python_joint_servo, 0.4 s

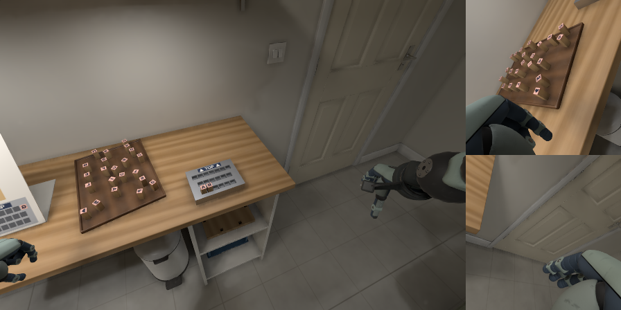R joints 169 65 38 136 81 1 -11, 397 -339 203, 0 0 -100, 94 -35 0, 81, tips 13 -10 103, 18 89 104, 3 90 105, -11 90 102. L joints 124 114 84 131 82 2 -77, 326 434 108, 0 0 -100, -100 8 0, 12, tips 13 -22 104, 13 -57 105, 5 -37 62, -8 -34 55. Torso joints 718. Base. Head -4 43. Camera 133 -5 596, 73 -5 -68, -6 -100 0
right.servo_j([2.956, 1.138, 0.666, 2.367, 1.422, 0.019, -0.185])
right.gripper.move(0.081)
right.move_thumb(0.013, -0.010, 0.103)
right.move_index(0.018, 0.089, 0.104)
right.move_middle(0.003, 0.090, 0.105)
right.move_ring(-0.011, 0.090, 0.102)
left.servo_j([2.160, 1.991, 1.474, 2.281, 1.430, 0.039, -1.352])
left.gripper.move(0.012)
left.move_thumb(0.013, -0.022, 0.104)
left.move_index(0.013, -0.057, 0.105)
left.move_middle(0.005, -0.037, 0.062)
left.move_ring(-0.008, -0.034, 0.055)
torso.move(0.718)
base.move(0.000, 0.000, 0.000)
head.move(-0.065, 0.751)

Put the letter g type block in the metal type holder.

right.servo_j([2.958, 1.140, 0.666, 2.368, 1.423, 0.019, -0.186])
left.servo_j([2.160, 1.991, 1.475, 2.282, 1.431, 0.039, -1.350])
left.move_thumb(0.013, -0.023, 0.104)
left.move_index(0.012, -0.056, 0.105)
base.move(0.026, 0.034, -0.232)
